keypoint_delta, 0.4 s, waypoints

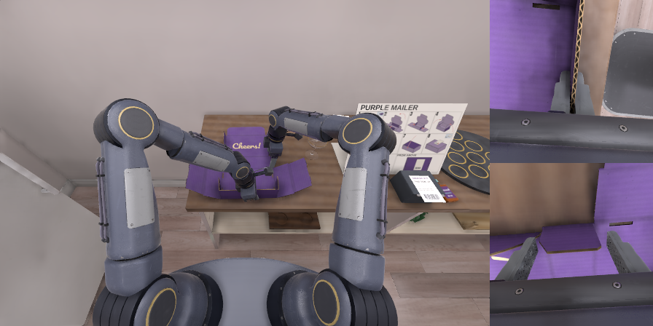R 117 669 554, -5 100 0, 3 0 -100, 83. L 43 691 371, 31 95 3, 3 2 -100, 3. Base. Head 0 52. Camera 1512, 0 79 61, 100 0 0

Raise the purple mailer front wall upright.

R510501501500501495500501504 L500511499500500500500501491 B500500500 E500500
